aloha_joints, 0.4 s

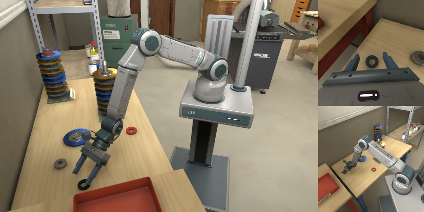R joints 48 60 9 96 153 24 5, 617 -411 54, 71 -29 -64, -38 -93 0, 70. Torso joints 508. Base. Camera 1102 27 730, -82 -23 -52, -28 96 1
[0.835, 1.046, 0.160, 1.668, 2.669, 0.420, 0.088, 0.64, 0.508, 0.000, 0.000, 0.000]

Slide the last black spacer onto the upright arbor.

[0.821, 1.111, 0.140, 1.633, 2.676, 0.455, 0.083, 0.64, 0.508, 0.000, 0.000, 0.000]
